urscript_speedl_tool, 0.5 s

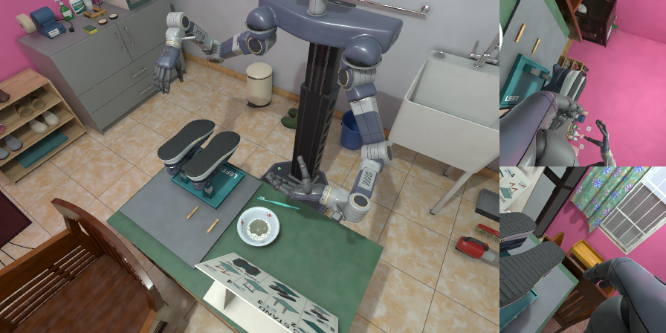R -338 665 922, -8 97 -24, -31 -25 -92, 96, tips 15 -12 123, 21 106 124, 4 106 126, -13 107 122, -28 105 102. L 73 671 491, -53 -57 63, 77 -63 8, 96, tips 15 11 123, 21 -105 124, 4 -106 125, -13 -106 122, -28 -103 103. Base. Camera 1039, -4 80 60, 100 5 0

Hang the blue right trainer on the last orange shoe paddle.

halt
